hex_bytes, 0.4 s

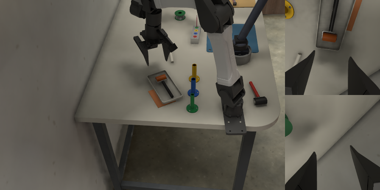R 39 758 1385, -75 67 -2, -41 -49 -77, 75. L -25 780 960, -10 99 -1, -92 -10 -37, 75. Camera 884, -7 71 70, 99 10 0

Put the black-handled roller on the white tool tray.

8008008008008008000008307EB7D08028197F4015
